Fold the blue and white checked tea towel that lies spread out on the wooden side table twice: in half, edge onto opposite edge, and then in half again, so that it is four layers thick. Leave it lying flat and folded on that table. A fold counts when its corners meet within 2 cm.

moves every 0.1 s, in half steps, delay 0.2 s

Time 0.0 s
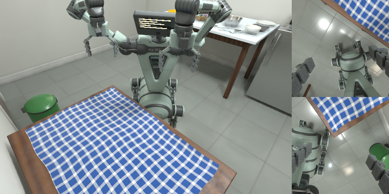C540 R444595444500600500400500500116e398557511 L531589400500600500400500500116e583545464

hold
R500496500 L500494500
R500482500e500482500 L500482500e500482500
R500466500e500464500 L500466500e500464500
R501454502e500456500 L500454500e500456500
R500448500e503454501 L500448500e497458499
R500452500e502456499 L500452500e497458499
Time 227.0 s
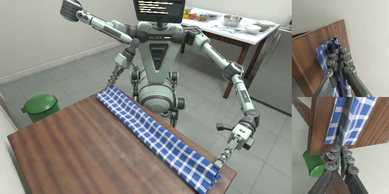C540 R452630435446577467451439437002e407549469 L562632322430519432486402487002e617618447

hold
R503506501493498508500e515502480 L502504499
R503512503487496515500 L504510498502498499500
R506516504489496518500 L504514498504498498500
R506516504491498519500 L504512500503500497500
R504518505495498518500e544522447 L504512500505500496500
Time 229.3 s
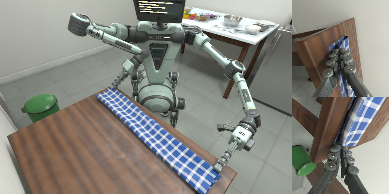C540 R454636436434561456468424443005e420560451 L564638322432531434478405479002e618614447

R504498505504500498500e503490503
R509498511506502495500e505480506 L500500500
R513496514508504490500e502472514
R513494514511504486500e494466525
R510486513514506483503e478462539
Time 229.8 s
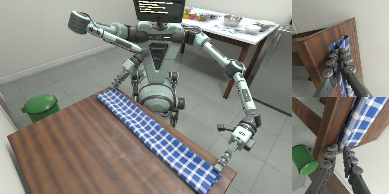C540 R455636438435563458466427441014e420558451 L564638322432531434478405478002e618614447

R508482512516508477504e462466552
R505480511516506473500
R499480512515506471506
R493484510515506471500e430512567
R491486509513504470500e435512574
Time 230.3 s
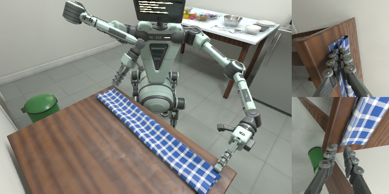C540 R458632441446579471451443435017e412550463 L564638322432531434478405478002e618614447

R486488508508504470500e432526577
R483490506506504471500e436544571
R488494503505502482500
hold
R502500499
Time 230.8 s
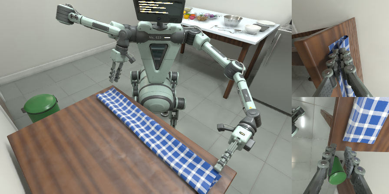C540 R454628444473595483434469432020e393557483 L564638322432531434478405478002e618614447

hold
hold
hold
R498500486492500501500 L500494500500500500513
R496502471484500503500 L500488500
R495504469480500505500
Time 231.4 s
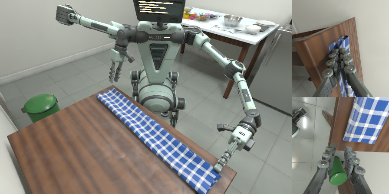C540 R454628444473595483434469432020e392559484 L563638322432531434478405478002e618614447

R496508471481500506500
R495514478486500508500
R496520486491498509500 L500498500
R497522493 L504498505
R498520496 L509500509
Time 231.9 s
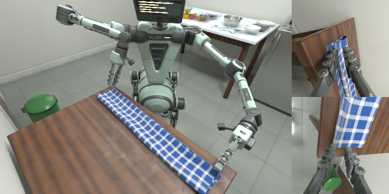C540 R453630436468590469436456438020e394558482 L564636322432531434478405478015e618613447

R498516496 L512502512
R497514499e499512494 L515500513
R497514499 L516498515
R500512500 L516496517501500497500
R500506500 L519494518503500497500
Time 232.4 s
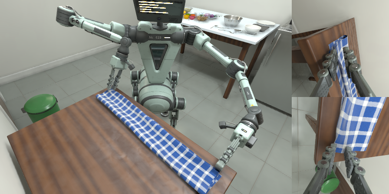C540 R452635435467588467437453438020e394559479 L566636325432531434478405478015e622613449

L519492518505500496500
L517492519506500495500
L516488517506500495500
L511492510
hold
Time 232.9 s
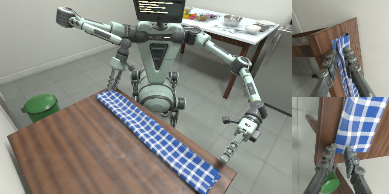C540 R452637435467588467437453438020e394560479 L571634329433536434475407475015e628610453

R500502500
hold
hold
hold
R500492500
R501482502
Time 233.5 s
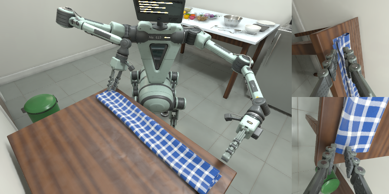C540 R452637435467588467437453438020e394560479 L572633331434537435473407474015e630609454

R501476502
R502474504502502499500
R504474509505502496500
R504476518507500492500
R502482523510500489500
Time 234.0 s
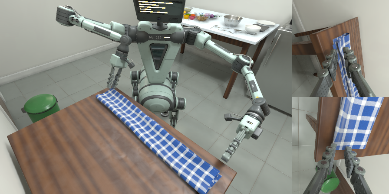C540 R453632435467589468437454438020e394558481 L572633331434537435473407474015e629609454

R501490526514500487500
R498494525516500486500 L500500500
R497496523514500487500
R500498513507500492500 L500500500499500498500
L500500500
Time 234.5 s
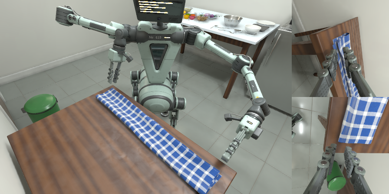C540 R453628442477595478432468434020e389561488 L572633331434537435474407474015e629609454

hold
hold
R493502485503506497495e497512497
R489502470507510492488
R485502463508514490500
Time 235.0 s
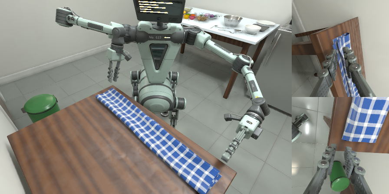C540 R453628443480596481431472433020e388563490 L572633331434538435473407474015e630608454

R484500459508514490480
R479502454508514490500
R478502453508514488500
R477504454508514488500
R476504456506512489500
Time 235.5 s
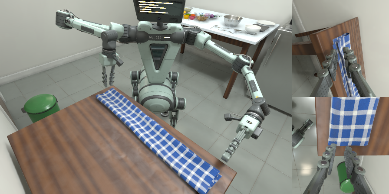C540 R448628432489599492420486441020e388565489 L572633331434538435473407474015e630608454

R477506460505510491500
R479508463505510491500
R481512467504508494500
R484516474502506495500e501512488
R491520484501502497500
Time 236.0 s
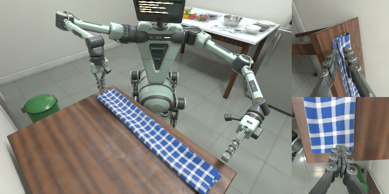C540 R442630421498600499414497449000e388567486 L572633331434538435473407474015e630608454

R496522495
R499520498
R499516498
R497512499
R497510497
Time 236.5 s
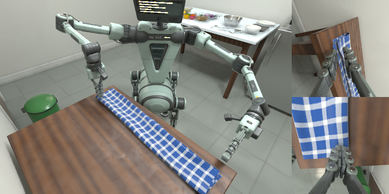C540 R440635417500600500413500451000e388569484 L572633331434538435473407474015e630608454

R496508495
R496504495
R496500495
R496500495
R496500495
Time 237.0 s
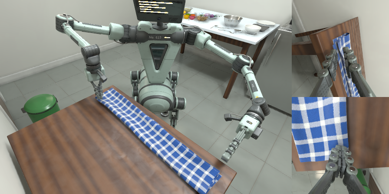C540 R439637416500600500413500451000e388569484 L572633331434538435473407474015e630608454

R497500497
R497500497
R496500495
R497500497
hold
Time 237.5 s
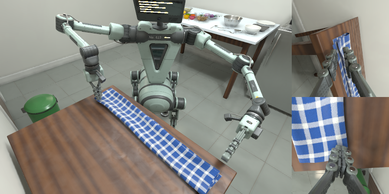C540 R438637415500600500413500451000e388569484 L572633331434538435473407474015e630608454

hold
R499498498
R497496497
R497492499
R500488500
R500482500
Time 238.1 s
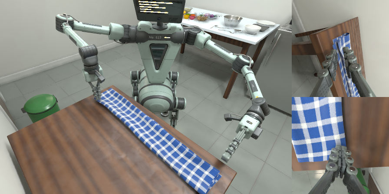C540 R437637415500600500413500451000e388569484 L572633331434538435473407474015e630608454

R500480500500500500510
R498480501500500500508
R496480502500500500510
R497478503
R495478504
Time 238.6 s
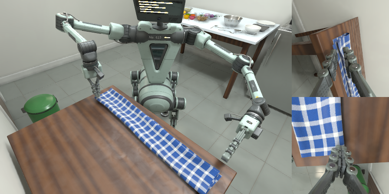C540 R437632415500600500413500451000e388568485 L572633331434538435473407474015e630608454

hold
R498496501
hold
hold
hold
hold
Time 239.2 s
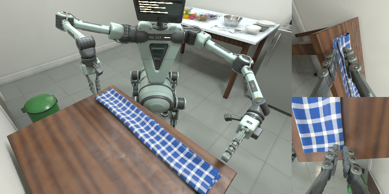C540 R436628416500600500413500451010e388567486 L572633331434538435473407474015e630608454

L488490492
L477482484502500499496
L469480479
L469482475502500499494
L463486471
L458492471501500497500
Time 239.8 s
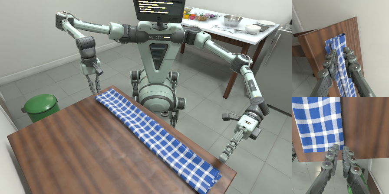C540 R436628416500600500413500451010e388567486 L567630327434538436472408473015e626606451

L456496467
L458500466
L459502468
L462502469502498499500
L463502471
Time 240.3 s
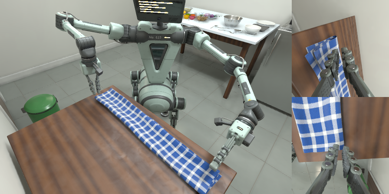C540 R436628416500600500413500451010e388567486 L556628318434540436471408472008e613604442

L465504472499500498492
L471506474
L473506475
L479514483
L489520490
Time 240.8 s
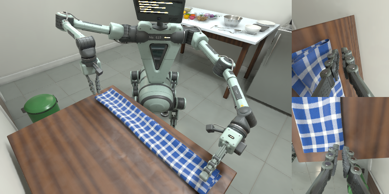C540 R436628416500600500413500451010e388567486 L546630311434541436470409472007e596603435

L498522496
L497520499
L500516500
L500514500
L503512501
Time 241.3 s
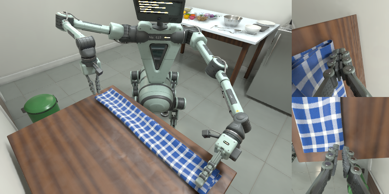C540 R436628416500600500413500451010e388567486 L544635309435541436470409472000e586604433

L502508504
L504504505
L506502504
L506500504
L504500505
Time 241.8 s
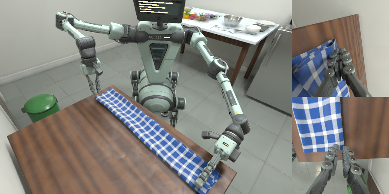C540 R436628416500600500413500451010e388567486 L545637310435541436470409472000e588605433

hold
hold
hold
hold
L500494500
L501488502
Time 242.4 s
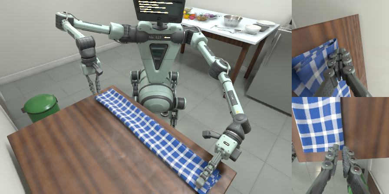C540 R436628416500600500413500451010e388567486 L545637310435541436471409472000e591606434

L503484501
L503480501
L500474500
L501470502
L501468502
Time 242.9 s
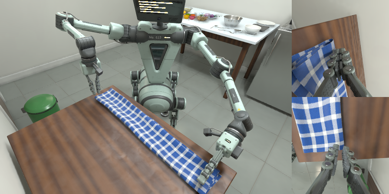C540 R436628416500600500413500451010e388567486 L546634310435541436470409472000e593605434

L503468503
L501478502
hold
L500502500
hold
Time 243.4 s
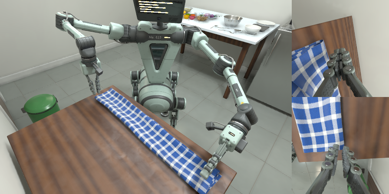C540 R436628416500600500413500451010e388567486 L546626311435541436470409472000e596601435

R500496500500500500518 L501496502500500500515
R500474500e502498499 L501474502
R500450500500500500540e503492501 L504450505500500500537
R500434500 L509432509e524460504
R501428502500500500540 L514424511500500500540
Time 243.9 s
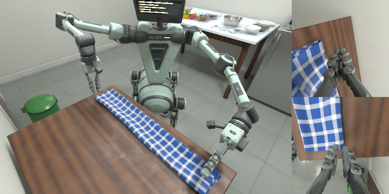C540 R436624416500600500413500451010e388567486 L546622311435541436470409472000e596600435

R499428507500500500540e506484504 L517422514500500500540
R496430515500500500540e504490505 L523426516502500499540
R497434521500500500539e502488510 L528426518500500500537
R495438527501500502540e500486513 L531428521500500500540
R494446531 L536438521500500500528
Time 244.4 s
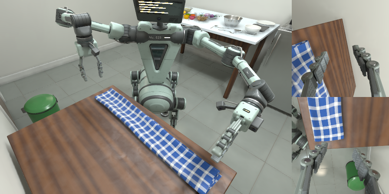C540 R436605418500600499413500451067e389562487 L551602315435541436470409471065e603590437

R494454531 L531444521
R498472521 L520468515
L506490504
R499502498
L499500498
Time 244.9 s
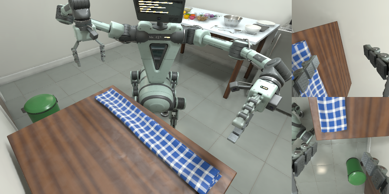C540 R435593425500600499413499451100e389560491 L559588320435541436470409472100e611582441

hold
hold
hold
hold
hold
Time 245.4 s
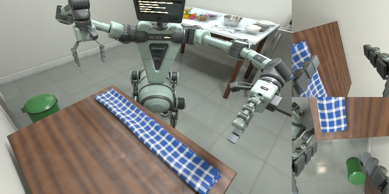C540 R434593424500600500413500451100e389559491 L559588319435541436470409472100e611582441

hold
hold
hold
hold
hold
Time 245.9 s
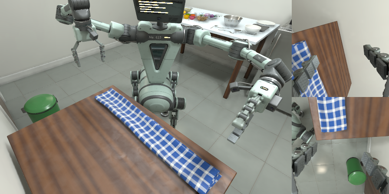C540 R435593425500600500413500451100e389559491 L558588319435541436470409472100e611582441

hold
hold
hold
hold
hold
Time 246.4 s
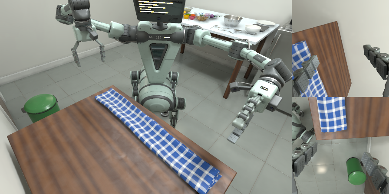C540 R435593424500600500413500451100e389559491 L558588319435541436470409472100e611582441

done
